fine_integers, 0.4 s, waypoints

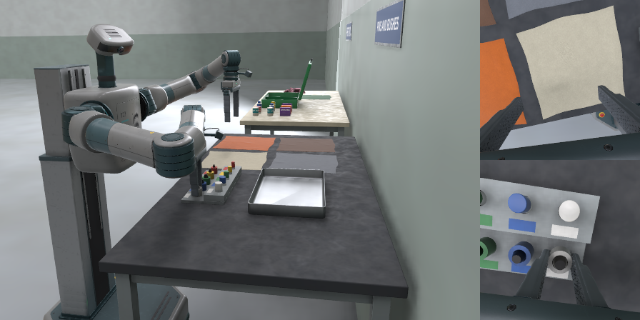R 404 -113 33, 0 0 -100, 0 -100 0, 36. L 422 435 190, 0 0 -100, -9 -100 0, 128. Base. Camera 799 -1440 534, -17 95 -28, 98 18 -1
40425,-11252,3306,-31407,33,-54,3638,42239,43516,19033,-31360,1404,66,12800,0,0,0

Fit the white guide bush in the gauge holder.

40403,-11284,3028,-31410,31,-59,0,42238,43530,19028,-31344,1403,65,12800,8,-14,-1
